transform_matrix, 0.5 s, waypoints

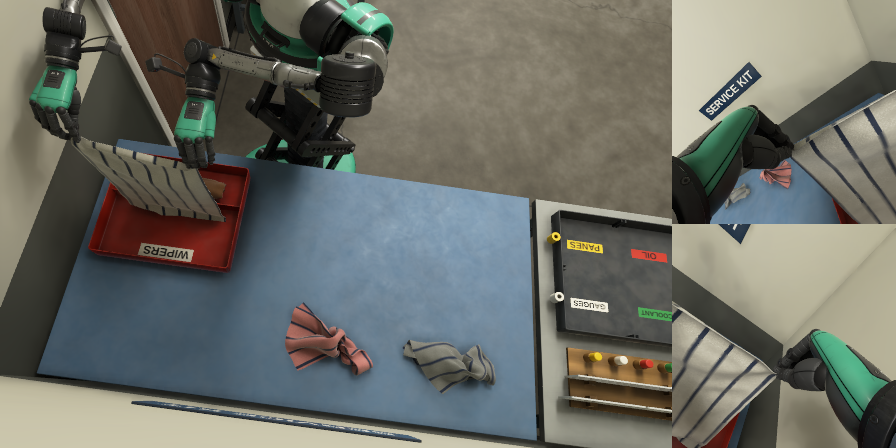R 597 -103 1204, 35 24 -90, 74 52 43, 0, tips 14 47 124, 23 51 126, 4 47 125, -13 47 122, -28 49 109. L 467 120 1195, 35 24 -90, -74 -52 -43, 0, tips 13 -44 124, 20 -51 126, 3 -47 125, -13 -47 122, -27 -49 109. Base. Camera 655 625 2083, -31 -19 -93, -66 75 7
right matrix: -0.570 0.741 0.354 0.597 0.822 0.515 0.244 -0.103 -0.002 0.430 -0.903 1.204; gripper: 0.000; thumb: 0.014 0.047 0.124; index: 0.023 0.051 0.126; middle: 0.004 0.047 0.125; ring: -0.013 0.047 0.122; little: -0.028 0.049 0.109
left matrix: 0.577 -0.736 0.355 0.467 -0.817 -0.524 0.241 0.120 0.008 -0.429 -0.903 1.195; gripper: 0.000; thumb: 0.013 -0.044 0.124; index: 0.020 -0.051 0.126; middle: 0.003 -0.047 0.125; ring: -0.013 -0.047 0.122; little: -0.027 -0.049 0.109
base: 0.000 0.000 0.000

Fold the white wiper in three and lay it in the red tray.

right matrix: -0.570 0.743 0.350 0.616 0.822 0.518 0.237 -0.090 -0.005 0.423 -0.906 1.184; thumb: 0.017 0.066 0.116; index: 0.020 0.037 0.120; middle: 0.005 0.041 0.122; ring: -0.013 0.048 0.122; little: -0.027 0.049 0.109
left matrix: 0.578 -0.736 0.353 0.484 -0.816 -0.526 0.238 0.131 0.011 -0.426 -0.905 1.176; thumb: 0.017 -0.063 0.116; index: 0.020 -0.037 0.120; middle: 0.005 -0.042 0.123
